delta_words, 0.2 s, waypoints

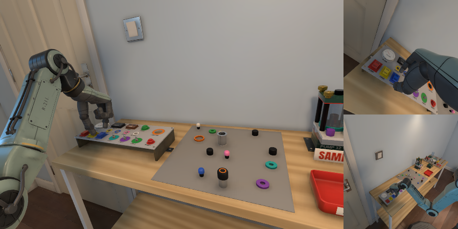R -297 247 613, -1 100 -5, 41 5 91, 22, tips 20 27 149, 20 84 150, 9 53 82, -13 50 72. Camera 333, -4 35 93, 99 12 0

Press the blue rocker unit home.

R left 6 up 5 near 13 tipaway 1 close 1t500500500i500500500m499500503r500499506
